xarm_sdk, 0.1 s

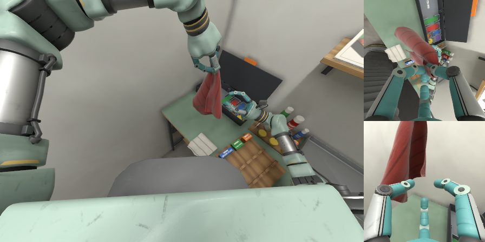R 504 -252 1039, 48 86 17, 85 -41 -32, 47, tips 0 -32 147, 27 16 147, -28 16 146. L 484 -131 1229, 16 -44 -88, 73 -55 40, 0, tips 0 10 144, 3 -4 142, -7 -4 143. Base. Head -3 56. Camera 97 -6 1492, 55 -3 -83, -5 -100 0
right.set_servo_cartesian([504.1, -251.8, 1038.6, -61.5, -68.9, -56.1])
right.set_gripper_position(282)
right.move_thumb(0.0, -31.5, 146.5)
right.move_index(27.1, 15.8, 147.1)
right.move_middle(-27.6, 16.0, 146.2)
left.set_servo_cartesian([484.3, -131.3, 1228.5, 155.4, 13.7, 46.9])
left.set_gripper_position(0)
left.move_thumb(0.0, 10.3, 144.0)
left.move_index(3.1, -4.2, 142.1)
left.move_middle(-7.4, -3.8, 143.2)
base.move(0.0, 0.0, 0.0)
head.move(-3.1, 56.1)

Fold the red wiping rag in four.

right.set_servo_cartesian([503.9, -243.0, 1042.3, -67.4, -58.0, -49.3])
right.set_gripper_position(284)
right.move_thumb(0.0, -31.6, 146.5)
right.move_index(27.1, 16.0, 147.0)
right.move_middle(-27.7, 16.1, 146.1)
left.set_servo_cartesian([484.2, -131.6, 1228.8, 155.4, 13.6, 46.9])
left.set_gripper_position(115)
left.move_thumb(0.0, -10.8, 130.3)
left.move_index(-18.5, 10.5, 121.4)
left.move_middle(17.8, 10.0, 122.3)
base.move(-0.1, 0.0, 0.0)
